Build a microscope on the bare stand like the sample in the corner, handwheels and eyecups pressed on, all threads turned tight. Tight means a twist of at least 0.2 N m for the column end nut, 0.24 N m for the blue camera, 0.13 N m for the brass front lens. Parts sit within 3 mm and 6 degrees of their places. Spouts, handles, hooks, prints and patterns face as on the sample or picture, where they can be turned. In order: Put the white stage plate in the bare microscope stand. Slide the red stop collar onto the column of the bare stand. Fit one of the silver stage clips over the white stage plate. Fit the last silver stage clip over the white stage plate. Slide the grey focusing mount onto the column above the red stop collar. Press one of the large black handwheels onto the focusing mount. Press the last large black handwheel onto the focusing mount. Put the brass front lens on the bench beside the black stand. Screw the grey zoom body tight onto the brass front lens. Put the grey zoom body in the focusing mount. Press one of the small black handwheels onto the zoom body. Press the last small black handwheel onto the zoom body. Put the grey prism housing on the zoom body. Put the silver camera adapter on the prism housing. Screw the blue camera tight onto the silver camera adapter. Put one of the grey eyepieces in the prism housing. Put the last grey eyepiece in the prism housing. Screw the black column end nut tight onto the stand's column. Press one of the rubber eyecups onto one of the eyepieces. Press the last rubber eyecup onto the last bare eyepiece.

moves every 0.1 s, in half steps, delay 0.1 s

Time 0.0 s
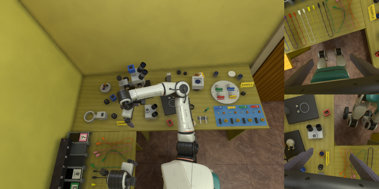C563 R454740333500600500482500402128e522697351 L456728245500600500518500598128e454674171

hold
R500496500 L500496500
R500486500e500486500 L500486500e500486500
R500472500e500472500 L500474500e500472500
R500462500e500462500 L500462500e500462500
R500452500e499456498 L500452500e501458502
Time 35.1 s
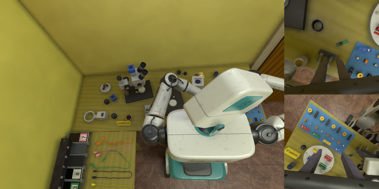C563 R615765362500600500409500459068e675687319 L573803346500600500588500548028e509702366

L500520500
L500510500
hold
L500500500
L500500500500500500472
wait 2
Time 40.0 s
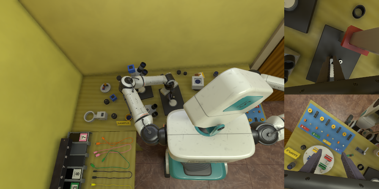C563 R615765362500600500409500459068e675687319 L510800390499600500577501563010e451696363

L500510500
hold
hold
L500502500500500500514
L500500500
hold
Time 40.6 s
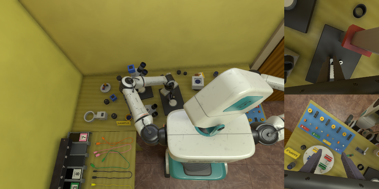C563 R615766362500600500409500459068e675687319 L510801390499600500577501563010e451697363

hold
hold
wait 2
L502476499
L507452492500502497500
L525446469501514492500
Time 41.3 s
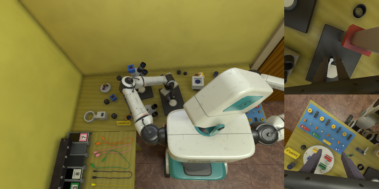C563 R615766362500600500409500459068e675687319 L511798389500600500577500563024e449694362

L544452442502528489504e490470493
L566468428502534489500e514478505
L581484425501536492500
L589494426502536496500
L591500428503534500500
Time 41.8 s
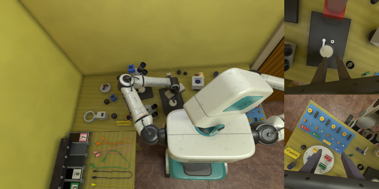C563 R615765362500600500409500459068e675687319 L527789373508600501592492539028e456690365

L591502432501532504500
L594502435499530506500
L592504436500528507500
L587504440500528507500e614506505
L575510449499524506500e602508496
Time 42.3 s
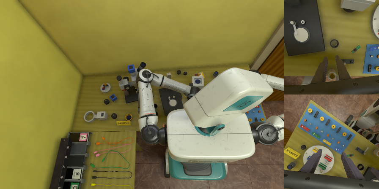C563 R615766362501600500409501459068e675687319 L552789354503600500599497511028e486692370

L560516460501518504500e580514493
Re502502499 L536526475501510502500
L517532490500506500500
L506522498
hold
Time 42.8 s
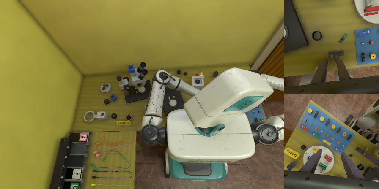C563 R615766362500600500409501459068e675687319 L564795347500600500600500498028e499697369

hold
hold
L498516501
L497532500
L497536500
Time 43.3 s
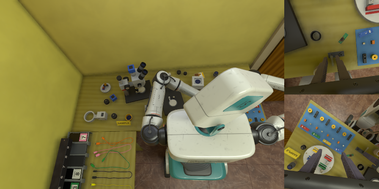C563 R615765362500600500409500459068e675687319 L563799347500600500600500498028e499699369

L498534501
L500528500
L500520500
L500510500
hold
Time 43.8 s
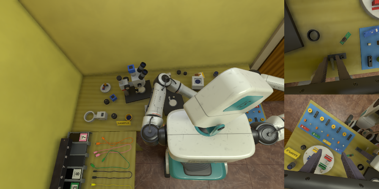C563 R615765362500600500409500459068e675687319 L563805347500600500600500498028e500703368

hold
L500500500500500500472
hold
hold
hold
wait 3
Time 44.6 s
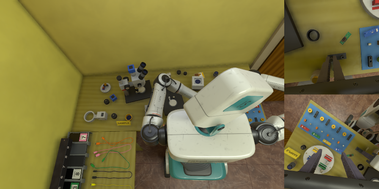C563 R615766362500600500409500459068e675687319 L563805347500600500600500498010e500703368

L500494500
L500488500
L500480500
L500472500
L500466500
L500466500
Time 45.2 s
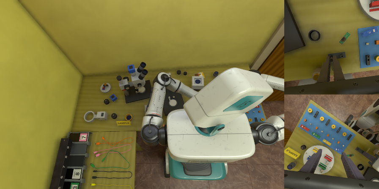C563 R615765362500600500409500459068e675687319 L563800347500600500600500498010e499699369

L500480500
L500494500
hold
hold
L483484510500498500500
L464468525500496500500
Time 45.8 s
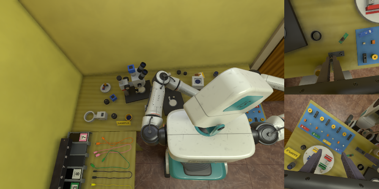C563 R615766362500600500409500459068e675687319 L563796347500600500600500499010e497697369

L444456539498494501500
L429454548498494501500
L415466561498492501500
L410484570500492503500e407476492
L410498577500490503500e413486487
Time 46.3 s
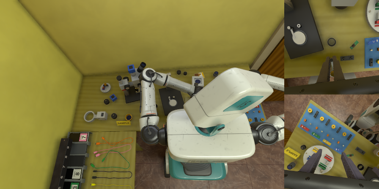C563 R615766362500600500409500459068e675687319 L542786362500600499600500505010e473689369

L414504582501490502500e421494484
L423510587501490502500e436504485
L432514590500490500500e449508485
L445520581500490500500
L460524567503492500500
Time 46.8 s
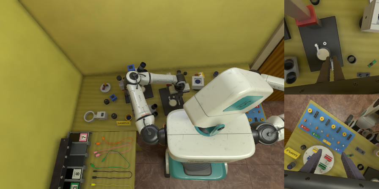C563 R615766362500600500409500459068e675687319 L522789385500600499599500515010e457690365

L478532541503496500500
L493536518
L499524506
hold
hold
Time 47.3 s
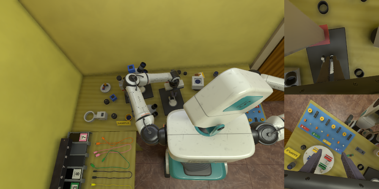C563 R615765362500600500409500459068e675687319 L519795391500600500599500517010e457694366

hold
L502506499500498500500
L502512496
L502516496
L502514499
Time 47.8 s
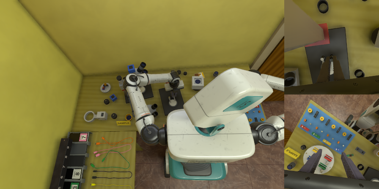C563 R615766362500600500409500459068e675687319 L519798391500600500598500518010e457695366

L500512500
L500510500
L500510500
L500512500
L500518500
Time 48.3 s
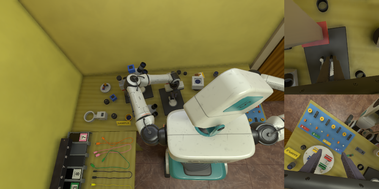C563 R615765362500600500409501459068e675687319 L519799391500600500598500518010e458696366

L500520500
R500502503498500501500 L500522500
hold
R500500503
hold
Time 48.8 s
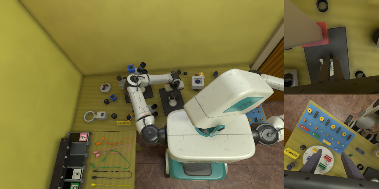C563 R615766362500600500409500459068e675687319 L519799391499600500598501518010e458697366

L499518498
L502494499
L502474499
L502476499
L500488500
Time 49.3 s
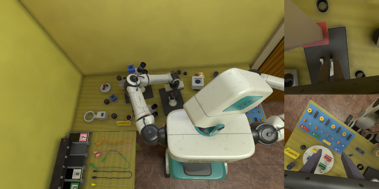C563 R615765362500600500409500459068e675687319 L519798391500600500598500518010e458696366

hold
hold
L500502500
L500504500
L500506500
L500506500
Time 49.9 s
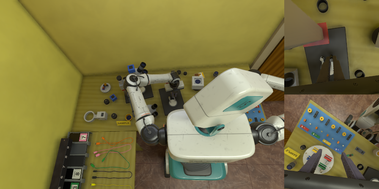C563 R615765362500600500409500459068e675687319 L519798391500600500598500518010e458696366

L500506500
L500508500
L500510500
L500512500
L500516500
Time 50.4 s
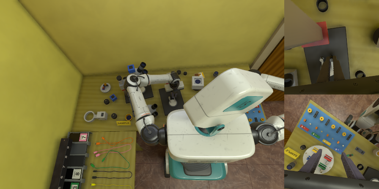C563 R615765362500600500409500459068e675687319 L519799391500600500598500518010e458697366

L500520500
hold
L502508499499500498500
hold
hold
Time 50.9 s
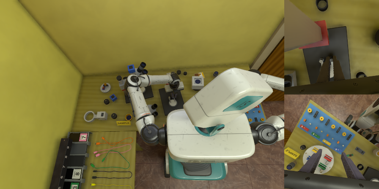C563 R615765362500600500409500459068e675687319 L519801391500600500598500518010e458698366

L502502499500500500514
hold
hold
L500500500
hold
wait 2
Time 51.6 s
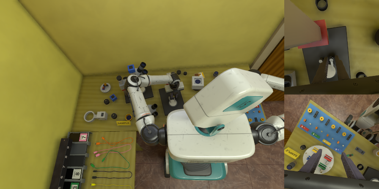C563 R615765362500600500409500459068e675687319 L519802391500600500598500518024e458698366

hold
L494472499500498500500
L480446497500496500500
L445444493502488499500e441454474
L408458486502480499540
L384472482500474500540
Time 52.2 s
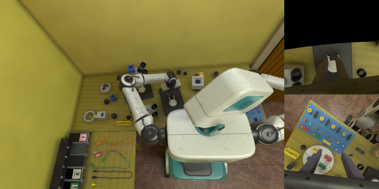C563 R615766362500600500409500459068e675687319 L508791389501600501596499526024e446690360

L374486479500472500540
L373494480501472502540
L372498478501470502520
L373498477501470502500
L372500473500470503500
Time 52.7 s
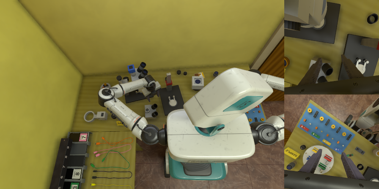C563 R615765362500600500409500459068e675687319 L473788383500600503585498552068e420690338

L371500474499468506500
L371500474499468506500
L371498471501468504500
L371496471502466506500
L372494473500466507500
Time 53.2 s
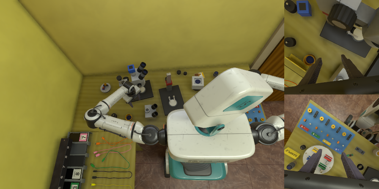C563 R615765362500600500409500459068e675687319 L438788375496600503565500576068e408695311

L372492473500466507500
L373490470502466506500
L373488470502466506500
L371488471502466509500
L372486473502464509500
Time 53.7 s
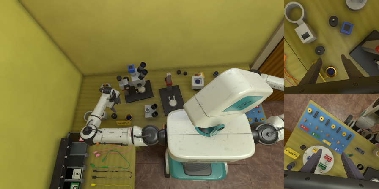C563 R615765362500600500409500459068e675687319 L402785367490599502538502593068e406699294

L374482472503464508500
L378482474503466508500e504510482
L390490477503470508500
L408500481503476508500
L440518487502484506500
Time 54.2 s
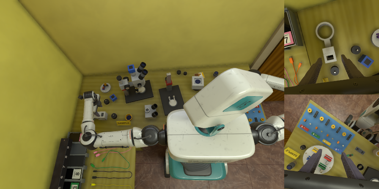C563 R615765362500600500409500459068e675687319 L371782360484599501508500600068e406700290

L472532496502492503500
L490524500
hold
hold
hold
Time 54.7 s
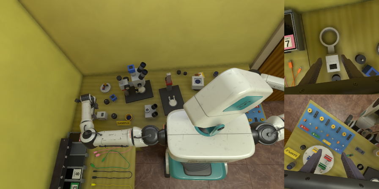C563 R615765362500600500409500459068e675687319 L367787359483599501505500600068e406700291

hold
L500518503
L501538502498500501500
L500552500
L500558500
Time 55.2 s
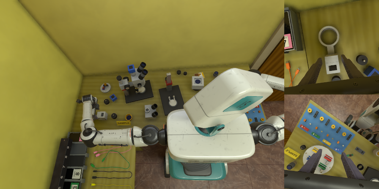C563 R615765362500600500409500459068e675687319 L367794360482598500505500600068e406699295

L500556500
L500548500
L500536500
L500524500
L502514499
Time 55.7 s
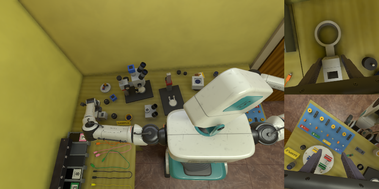C563 R615765362500600500409500459068e675687319 L367805360482598500505500600068e406699302

hold
hold
L498498501501500502460
L498498501501500502460
L500500500500500500460
